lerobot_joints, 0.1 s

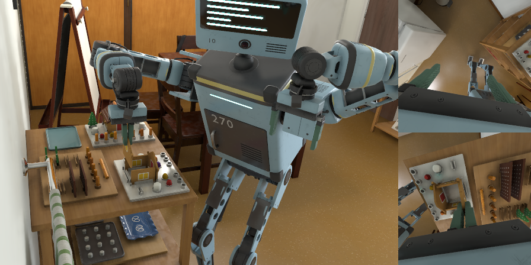R joints 133 43 -96 110 104 -92 7, 461 -188 152, -1 0 -100, 86 -50 0, 5. L joints 23 126 35 126 -44 89 -132, 316 295 289, 0 0 -100, 0 -100 0, 110. Torso joints 417. Base. Camera 1252 622 740, -75 -51 -43, -59 80 8
{"right_j1.pos": 133.2, "right_j2.pos": 42.9, "right_j3.pos": -96.2, "right_j4.pos": 110.1, "right_j5.pos": 104.3, "right_j6.pos": -91.5, "right_j7.pos": 6.7, "right_grip.pos": 5, "left_j1.pos": 22.8, "left_j2.pos": 126.2, "left_j3.pos": 34.6, "left_j4.pos": 126.0, "left_j5.pos": -43.7, "left_j6.pos": 89.5, "left_j7.pos": -131.8, "left_grip.pos": 100, "t1.pos": 417.1, "forward.pos": 0.0, "left.pos": 0.0, "turn_left.pos": 0.0}

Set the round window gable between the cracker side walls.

{"right_j1.pos": 132.8, "right_j2.pos": 43.4, "right_j3.pos": -96.1, "right_j4.pos": 110.1, "right_j5.pos": 104.0, "right_j6.pos": -90.9, "right_j7.pos": 6.4, "right_grip.pos": 6, "left_j1.pos": 22.7, "left_j2.pos": 126.3, "left_j3.pos": 34.6, "left_j4.pos": 126.0, "left_j5.pos": -43.7, "left_j6.pos": 89.4, "left_j7.pos": -131.7, "left_grip.pos": 100, "t1.pos": 417.1, "forward.pos": -0.2, "left.pos": -0.1, "turn_left.pos": 0.0}
